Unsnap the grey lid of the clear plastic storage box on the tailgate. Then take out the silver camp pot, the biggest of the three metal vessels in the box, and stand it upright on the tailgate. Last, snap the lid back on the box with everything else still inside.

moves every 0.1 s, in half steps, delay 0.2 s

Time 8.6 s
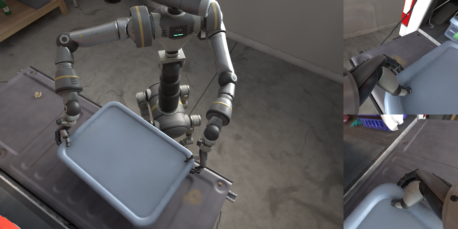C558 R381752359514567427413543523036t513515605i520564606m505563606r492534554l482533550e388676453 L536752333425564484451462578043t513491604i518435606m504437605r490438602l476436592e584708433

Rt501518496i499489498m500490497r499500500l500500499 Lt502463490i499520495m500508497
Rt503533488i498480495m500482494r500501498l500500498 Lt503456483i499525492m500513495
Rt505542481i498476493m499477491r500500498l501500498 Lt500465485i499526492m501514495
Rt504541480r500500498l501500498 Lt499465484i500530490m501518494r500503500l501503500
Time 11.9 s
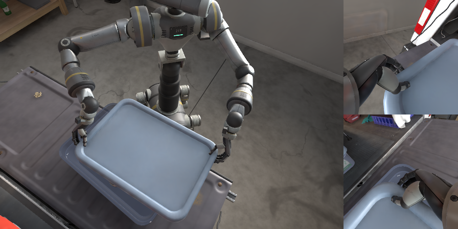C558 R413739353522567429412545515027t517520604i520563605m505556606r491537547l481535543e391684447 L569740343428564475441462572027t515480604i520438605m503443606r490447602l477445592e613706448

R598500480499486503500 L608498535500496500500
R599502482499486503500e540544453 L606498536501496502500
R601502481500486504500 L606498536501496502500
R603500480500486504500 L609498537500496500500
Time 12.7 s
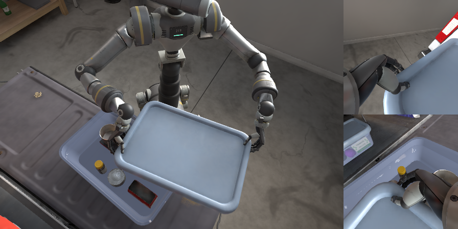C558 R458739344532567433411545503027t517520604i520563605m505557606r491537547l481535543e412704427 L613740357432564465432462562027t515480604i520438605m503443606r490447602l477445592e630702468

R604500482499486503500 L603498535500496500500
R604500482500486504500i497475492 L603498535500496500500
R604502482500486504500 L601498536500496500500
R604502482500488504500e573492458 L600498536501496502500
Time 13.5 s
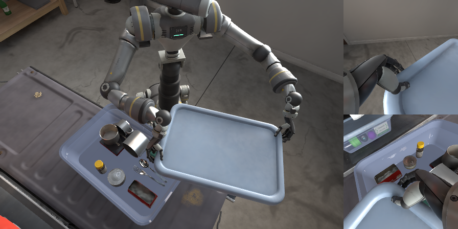C558 R502740336541566437411545490027t516520604i519563605m505557606r491537547l481535543e442707409 L654741370437564456424462553027t515480604i520438605m503443606r490447602l477445592e635699476

R499532498 L504528505
R496522500 L503516503
R496512502 L503508503
hold
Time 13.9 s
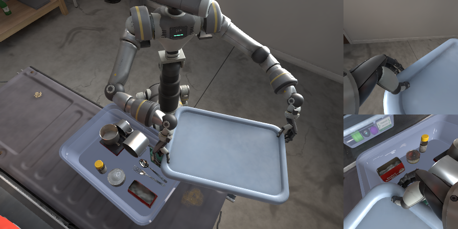C558 R505746336541567438411545489027t516520604i519563605m505557606r491537547l481535543e444708409 L657747371437564456424461552027t515480604i520438605m503443606r490447602l477445592e634701475

hold
hold
Rt494537482i499475493m499484491 Lt493463482
Rt496519495i500488498m500492496
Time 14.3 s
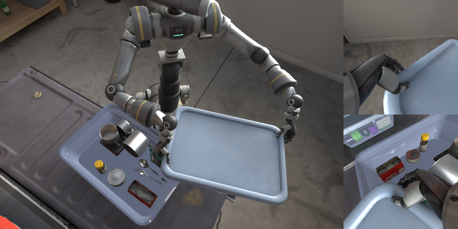C558 R506747336541567438411544490027t517520604i520563605m505556605r491537547l481535543e444708409 L657748371437564456424461552027t515480604i519438605m503443606r490447602l477445592e634702474

Rt499500500i499500500m501500500
Rt500499500i499500500m501501500
Ri499501500m501501500
Rt499501499i500501500m500502500
Rt499501499i500502500m500502500
Rt499497499i500506500m500507499r500500501l500500501
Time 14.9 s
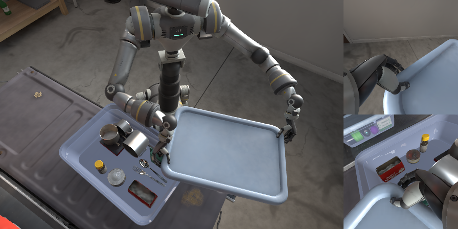C558 R505747336541567438411544488032t517516604i519564605m505558606r491537547l481535543e444708409 L657748371437564456424461552027t515480604i519438605m503443606r490447602l477445592e634702474

Rt498493500i500509500m500513499r500499503l500500502
Rt497492501i501509501r501497504l500499503
Rt496493501i501505500m500506500r500499503l501498505
Rt497497501i501500500m500501500r500499505l501499503
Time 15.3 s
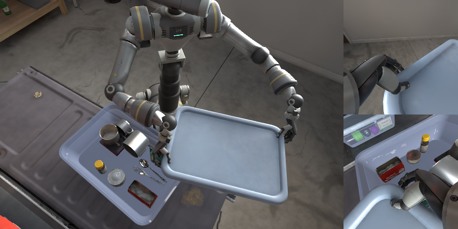C558 R505747336541567438411543488046t515511603i519572605m505567605r491536548l481535544e444708409 L657748371437564456424461552027t514480604i519437605m502443606r490447602l477445592e634701474

Rt499501500i500498500r500499505l500500502
R500496500i500498500m500499500r500499506l500500501
R498490501t501500500i500499500m500501500r500499505l501499502
R496472500t500499500i500499500r500500504
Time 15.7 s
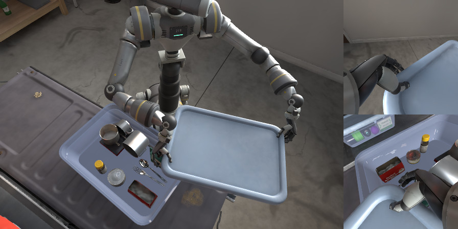C558 R505747336541567438411543488052t512507604i520573605m505571605r492534553l482533548e443708409 L657747371437564456424460552027t515480604i519437605m502442606r490447602l477445592e633701474

R496448502t500499500i500499500l501500501
R491440504503496501500t500498500i500501500m500502500 Lt495464483m502516491
R482448508510488502500i500501500r500500499
R474462510515480504500t500499500 L498500501t499461482i497533488m502522490r500505499l501503499
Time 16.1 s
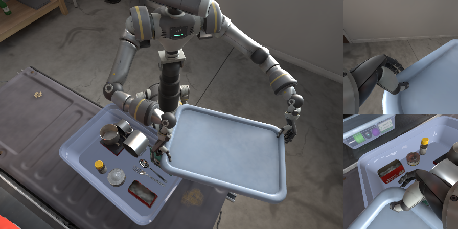C558 R504739336541567439411543488052t513507604i520572605m505571605r492533558l482533550e441704408 L657747371437564456424460552027t512479604i520438605m502441606r490446602l477445592e633702474

R466478513520474506500r500500498
R463486515523472507500 Lt502461482m501523489r500507499l501503499
R463490515525472506500 Lt506460481i499528489
R463492515525470506500 Lt509458481i500525490r501510496
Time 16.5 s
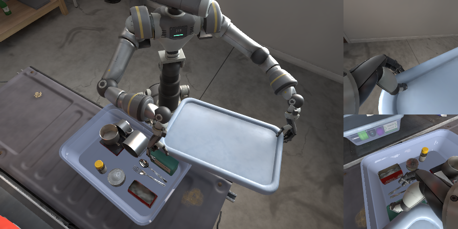C558 R498733339547576454412542479055t513506604i520573605m505573605r492533556l482533550e434699409 L657747372435563457426460554026t505481603i517442605m504441608r489446603l476444592e633702474

R460494514523470507500
R458496514522470505500 Lt511458481m503522487l502504499
R459498516521470504500 Lt512457481i504523492r502508497
R458500514521468502500 Lt512457481l501503500
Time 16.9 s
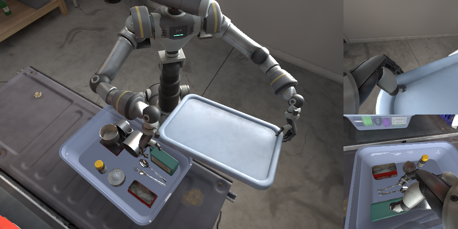C558 R490731343550584479415542467055t513506604i520573605m505573605r492533556l482533550e427695411 L657747372435563458426460554026t504482603i513443605m501443607r488447603l475444592e633702474

R458504514521468502500 Lt512457480i501524491m500521488
R456506515522468501500 Li497526490m498520489r500506498
R455510518522468499500
R454516519519468498500 Lt511457480i496526489l501504499
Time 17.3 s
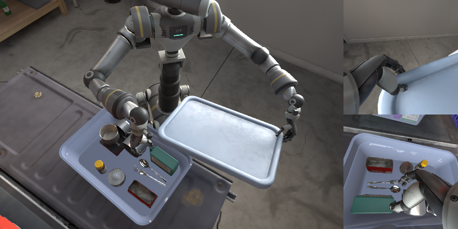C558 R481732347551586505424547455055t513506604i520573605m505573605r492533556l482533550e421692414 L657747372435563457426460554026t508482604i520444605m508442607r490448602l476445592e633702474

R454522519519468498500t500501500i500499500 Li496527488m499521488r501507498
R450526520519468498500m500499500
R448534521520468495500 Lt510464486i498522492m501520489r501505498l501501500
R448540521517468494500t500503500i500499500 Lt509467489i500519494
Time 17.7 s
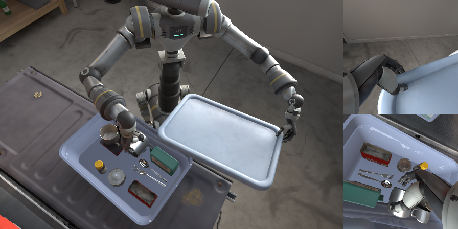C558 R471735352548583529436555446054t513506604i520573605m505573605r492533556l482533550e417691417 L657747372435563457426460554026t509482604i517443606m502443607r489449602l476447591e633702474

R452540519515470493500t500508500i500496500m500497500r500501499 Lt507468489r500503499l501501500
R461532515513478494500t500501500i500498500m500499500 Lt504468489r500501500
R476522511510486498500m500499500 Lt503465486i500523491m504518489
R489510505504492500500i500501500 Lt503467487
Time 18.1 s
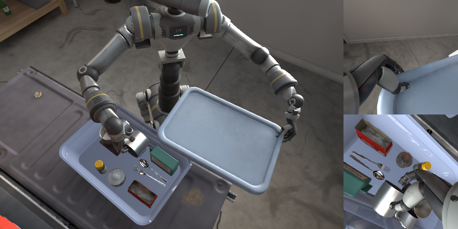C558 R460743357542576549452565441047t513510604i520570605m505571605r492534555l482533550e414693420 L657747372435563457426461554025t514481604i517442606m500445606r489452601l477449591e633702474

R496504502r500500501 Lt502467488m503519489
Lt501463485i498526490r501503499
Lt502459482i498528489m500521489r501504499l500501500
Lt503456479i498530487m501522488
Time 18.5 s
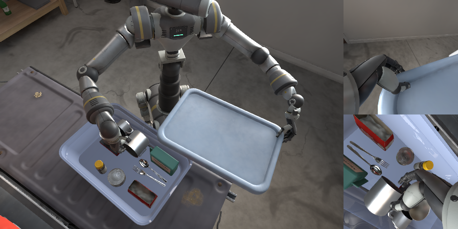C558 R458745358540574554455567441050t513508604i520570605m505571605r492534555l482533550e414693420 L657747372435563457426460554025t515481604i519443606m504444606r489452602l477449591e633702474

R501504502
R504508505t500501500 Lt502456478i499529488m498522488r500503499l500501500
R508518507i500499500m500499500 Lt501459482i500527490m502521488
R512528512500498500500m500499500 Lt500467488i500523492m502518489r500502500
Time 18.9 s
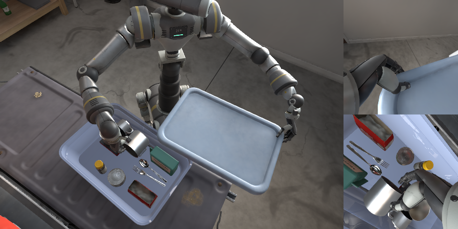C558 R458746359540574554455567441050t513508604i520571605m505571605r492534556l482533550e414693420 L657747371435563457426461554024t515481604i517443606m502445607r490453601l477450591e633702474

R514534516t500503500 Lt499463485i498526490m500519489
R514536516t500509500i500496500m500496500r500500498 Lt500460482i498528488m501520488r500503499l500501500
R512530512t500503500i500499500m500499500r500500499 Lt500456478i495531485m501521488r501504498
R510520508t500499500 Li492532484r501505498
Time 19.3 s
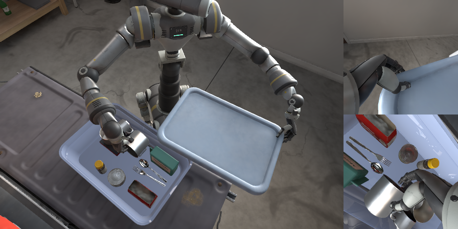C558 R460752361539574554456567441047t513510604i520570605m505570605r492534556l482533550e414696421 L657748372436563457425461554023t517481604i525444606m502447605r490453602l477451591e633702474

R504510505t500496500r500500501 Li495532485m500518489r501504499
Lt500455478i498532486m503520488r500502499l500501500
hold
Rt500502500i500498500m500498500
